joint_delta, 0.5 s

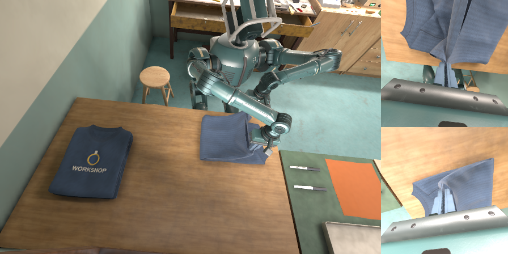R joints 120 11 -121 68 -56 89 68, 531 -99 946, -5 -13 -99, -37 -92 14, 4. L joints 121 17 -99 111 -59 74 66, 324 -22 944, -5 -12 -99, -37 -92 13, 4. Torso joints 264. Base. Camera 776 -522 1663, -50 21 -84, 29 96 7

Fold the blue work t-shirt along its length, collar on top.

R447445497444489475506496 L466549458538448474480496 B500500500
